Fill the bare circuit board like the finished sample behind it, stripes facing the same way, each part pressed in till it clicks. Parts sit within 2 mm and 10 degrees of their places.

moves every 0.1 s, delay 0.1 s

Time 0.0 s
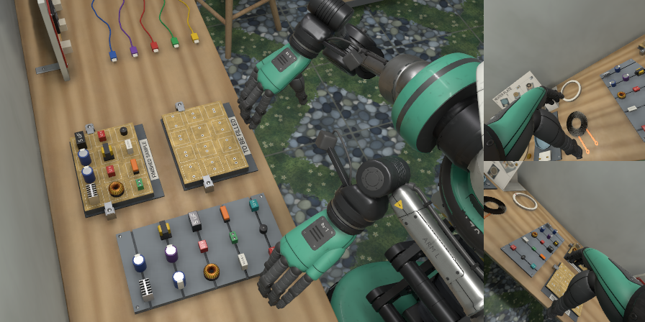C554 R520717437499600500412499452096t515488623i521606624m504606625r487607622l472604602e565735497 L524709348500600500587500549096t515512623i521394624m504394625r487393622l472396602e597680294

hold
B496503500
B485509500
B472517500
B463522500
B463523500
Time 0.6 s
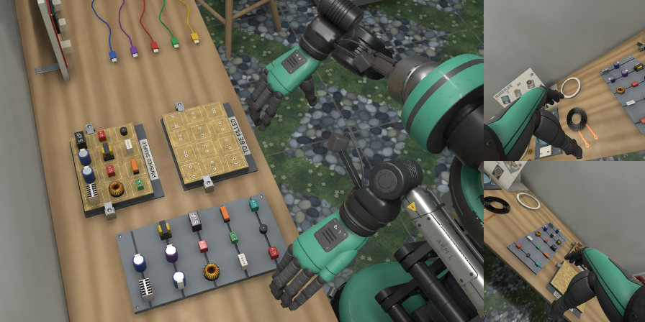C554 R528718436500600500412500452096t515488623i521606624m504606625r487607622l472604602e571735497 L531709347501600500587499549096t515512623i521394624m504394625r487393622l472396602e604680294

B471518500
B485509500
hold
hold
hold
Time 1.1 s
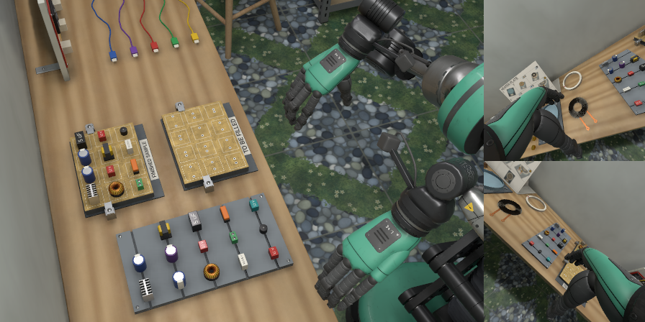C554 R541717436499600500412499452096t515488623i521606624m504606625r487607622l472604602e586735496 L544709347500600500587500549096t515512623i521394624m504394625r487393622l472396602e618680293

L503498500
hold
hold
hold
hold
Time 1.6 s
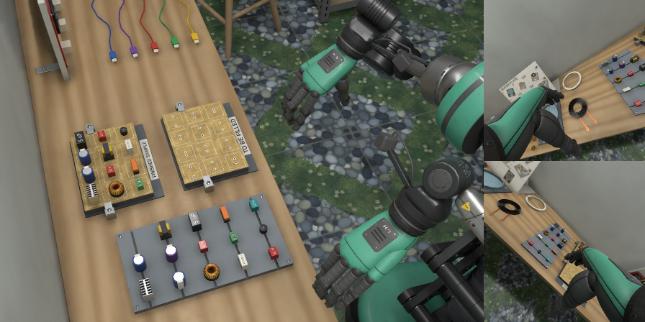C554 R541717436499600500412499452096t515488623i521606624m504606625r487607622l472604602e585735496 L544708347500600500587500549096t515512623i521394624m504394625r487393622l472396602e618679293

hold
hold
L505499492
L509500484
L513500476
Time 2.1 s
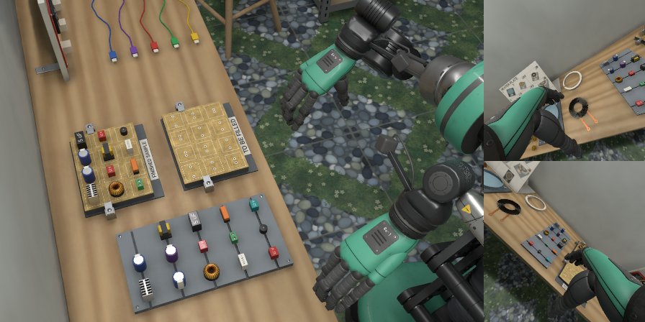C554 R541717436499600500412499452096t515488623i521606624m504606625r487607622l472604602e585735496 L545708345500600500587500549096t515512623i521394624m504394625r487393622l472396602e618680292

L515500473
L513499477
L510499484
L505500492
L502500497
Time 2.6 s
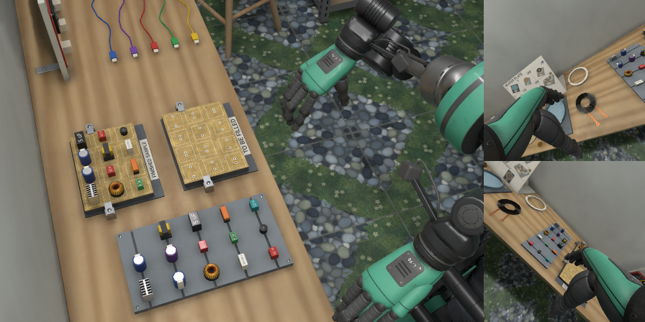C554 R541717436499600500412499452096t515488623i521606624m504606625r487607622l472604602e585735496 L551708334500600500587500549096t515512623i521394624m504394625r487393622l472396602e626682283

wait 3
Rr500499500
Ri501500500m501500500r500480501l501492504
Ri502500500m502500500r501448487l503463506
Ri502500500r502438457l507439486 L500500500
Rr502460448l506448460
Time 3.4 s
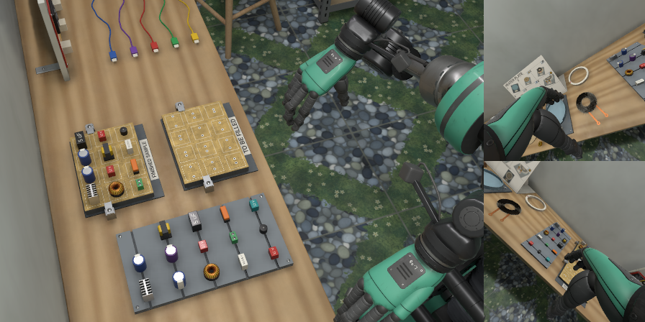C554 R541717436499600500412499452096t515488623i522605624m505606625r488580621l473590608e585735496 L551709334500600500587500549096t515512623i521394624m504394625r487393622l472396602e627683283

Rr502488463l504475456
Rr501499488l500497472
Rr500500498l500500492
Rr500500498l501500498
R499500499r500500498l501500498
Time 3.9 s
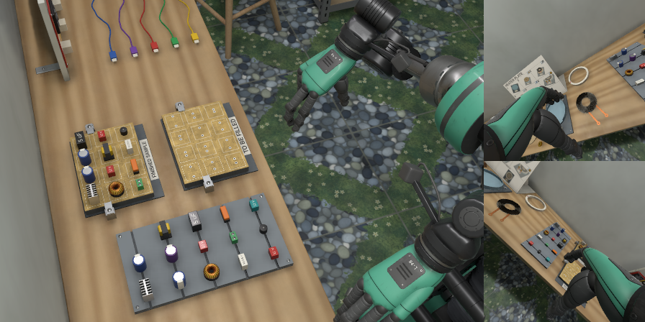C554 R541717436499600500412499452096t515488623i523606624m506606625r490540570l479538562e585735496 L551709334500600500587500549096t515512623i521394624m504394625r487393622l472396602e627683283

R498501497r500500498
R495502494499501499500r500500498e495501497
R492504490498501499500l500501499e492502495
R489505487497501499500e491502494
R487507483498502498500e488501494
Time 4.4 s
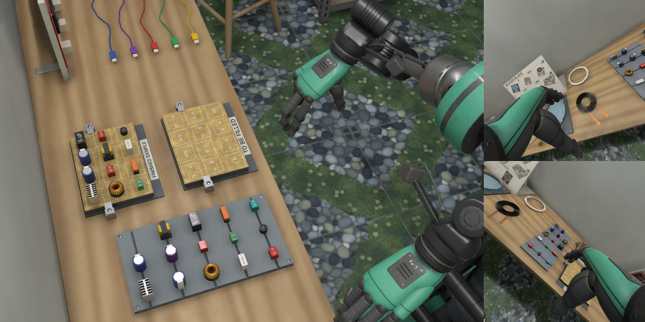C554 R538719433500600498412499453096t515488623i523606624m506606625r490540566l479539559e583735495 L551709334500600500587500549096t515512623i521394624m504394625r487393622l472396602e627683283

R485507480498502498500e486500492
R485509478498502499500e486500491
R484511477498503499500e486500490
R484513475498504499500e486499490
R483513474499503499500e485498490
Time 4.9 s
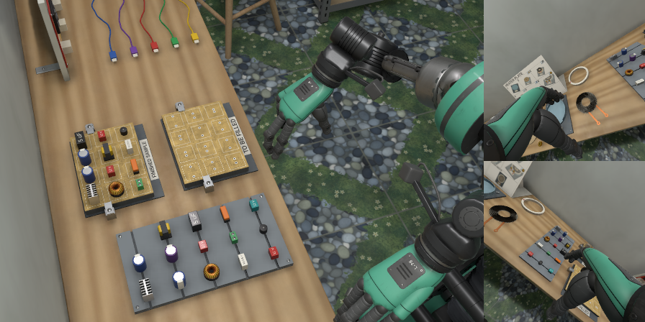C554 R530723422504600495410501457096t515488623i523606624m506606625r490540566l479539559e576734491 L551709334500600500587500549096t515512623i521394624m504394625r487393622l472396602e627683283

R484514474500503500500e485497489
R485514476500504501500e486497489
R486514477501504501500e487496491
R487515479501503501500e488495491
R487514482502503502500e490495493
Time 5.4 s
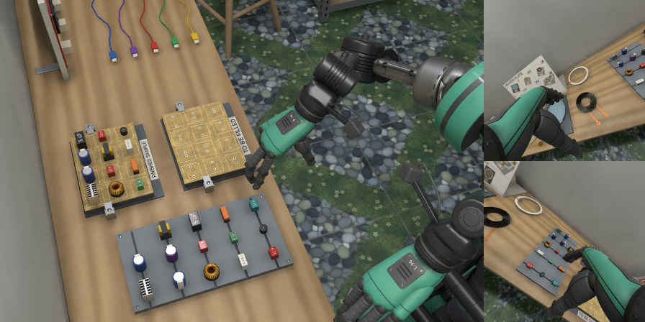C554 R522731409504600496407502463096t515488623i523606624m506606625r490540566l479539559e569732486 L551709334500600500587500549096t515512623i521394624m504394625r487393622l472396602e627683283

R489514485502503502500e492495494
R491512488502503502500e493495495
R493510490501503502500e494495496
R494508493501502502500e496496497
R496505496501501501500e497497498
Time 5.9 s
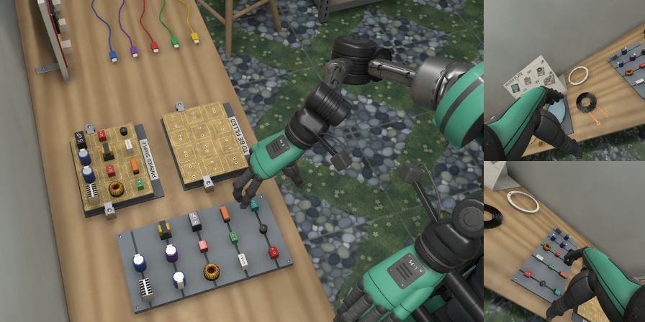C554 R516738403501600499405500468096t515488623i523606624m506606625r490540566l479539559e564729483 L551709334500600500587500549096t515512623i521394624m504394625r487393622l472396602e627683283

R498502498e499498499
R499501499e500499501
hold
hold
hold
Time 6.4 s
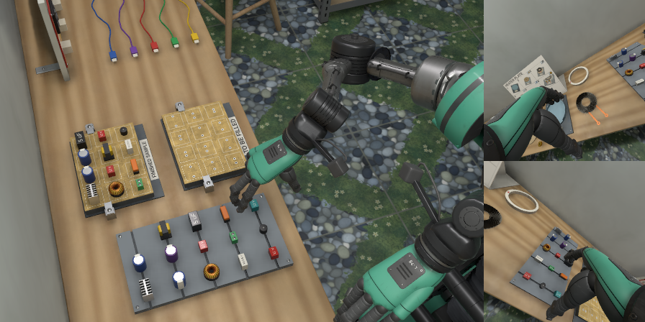C554 R515739402500600500405500468096t515488623i523606624m506606625r490540566l479539559e563728482 L551709334500600500587500549096t515512623i521394624m504394625r487393622l472396602e627683283

R501502500t500503501i500494501m500497500
R501506500t500508501i500489501m500492500
R500510500t500512501i500486501m500488500
R500513500t500512500i501488500m500488500
R500516500t500511500i501489500m500488500
R500518500t500512500i500489500m500488500
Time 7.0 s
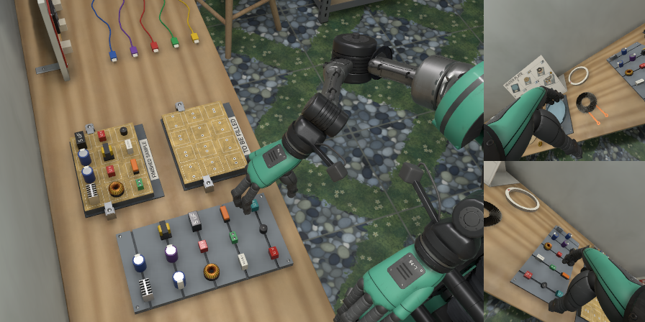C554 R515743402500600500405500468077t515500624i523590626m506594625r490540566l479539559e565729484 L551709334500600500587500549096t515512623i521394624m504394625r487393622l472396602e627683283

R500518500t500514500i500489500m501488500
R501518500t500511500i500495500m501489500
R501518500t500503500i500496500m500495500
R500518501t500502500m500496500
R500518500500501500500t500505499i500496499m500497499
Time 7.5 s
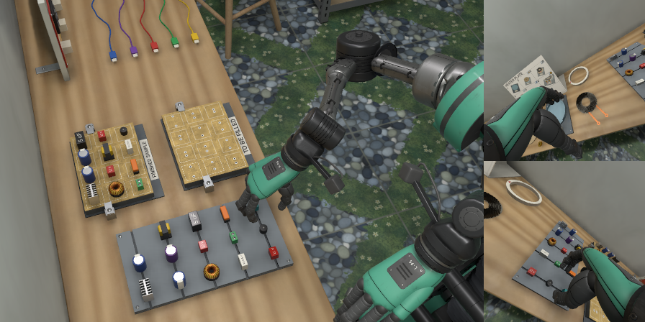C554 R515752402500600500405500468046t515516624i524577626m507577625r490540566l479539559e568729486 L551709334500600500587500549096t515512623i521394624m504394625r487393622l472396602e627683283

R500518500t501523495i499488498m500488497r500501498l500500498
R500516500t500502500i500499500m500498500r500501500l500500501
R500512500t500494501i500504501m500503501l500500501
R501508500r500500501
R501505500
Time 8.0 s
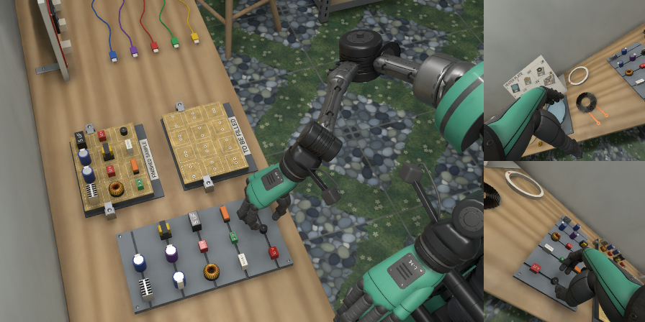C554 R515761402500600500405500469034t515523624i524573625m507572625r490541566l479539559e570730487 L551709334500600500587500549096t515512623i521394624m504394625r487393622l472396602e627683283

R500502500
hold
hold
hold
Re501507498
